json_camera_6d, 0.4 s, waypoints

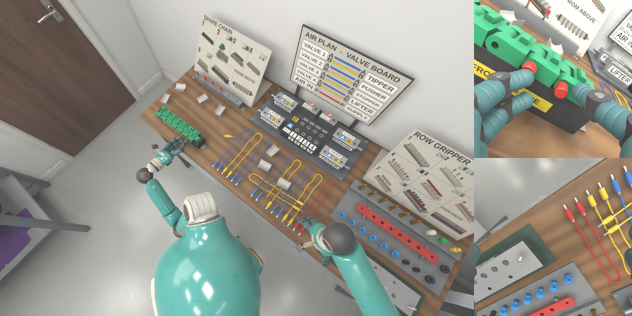R 253 271 757, 6 36 93, -35 -87 35, 126, tips 0 -75 146, 12 74 147, -12 74 147. L -264 -81 1107, 63 -69 36, 68 26 -69, 33, tips 0 26 146, 12 -25 146, -12 -25 147. Base. Camera 1905, -6 -36 -93
{"right": {"position": [0.253, 0.271, 0.757], "rotation": [-0.934, 0.348, -0.077, -0.352, -0.866, 0.355], "gripper": 0.126, "thumb": [0.000, -0.075, 0.146], "index": [0.012, 0.074, 0.147], "middle": [-0.012, 0.074, 0.147]}, "left": {"position": [-0.264, -0.081, 1.107], "rotation": [-0.381, -0.681, -0.625, 0.675, 0.256, -0.691], "gripper": 0.033, "thumb": [0.000, 0.026, 0.146], "index": [0.012, -0.025, 0.146], "middle": [-0.012, -0.025, 0.147]}, "base": [0.000, 0.000, 0.000]}

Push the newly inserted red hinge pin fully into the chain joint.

{"right": {"position": [0.253, 0.271, 0.757], "rotation": [-0.934, 0.348, -0.077, -0.352, -0.866, 0.355], "gripper": 0.126, "thumb": [0.000, -0.075, 0.146], "index": [0.012, 0.074, 0.147], "middle": [-0.012, 0.074, 0.147]}, "left": {"position": [-0.269, -0.095, 1.070], "rotation": [-0.429, -0.727, -0.536, 0.648, 0.165, -0.743], "gripper": 0.000, "thumb": [0.000, 0.003, 0.137], "index": [0.012, -0.008, 0.141], "middle": [-0.012, -0.007, 0.141]}, "base": [0.000, 0.000, 0.000]}
